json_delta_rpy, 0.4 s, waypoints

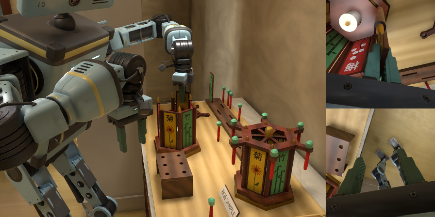R 411 -218 266, 0 0 -100, -48 -88 0, 52. L 403 276 198, -1 0 -100, 4 100 0, 5. Base. Camera 744 -874 683, -32 86 -40, 94 34 -3

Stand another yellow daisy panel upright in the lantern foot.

{"right": {"position": {"x": 0.1, "y": 0.3, "z": -0.4}, "rotation": {"roll": 0.0, "pitch": 0.1, "yaw": 0.0}}, "left": {"position": {"x": -1.9, "y": -9.4, "z": -5.8}, "rotation": {"roll": -0.3, "pitch": 0.1, "yaw": -0.1}, "grip": 0.00}, "base": {"forward": 0.1, "left": 0.0, "turn_left": 0.0}}
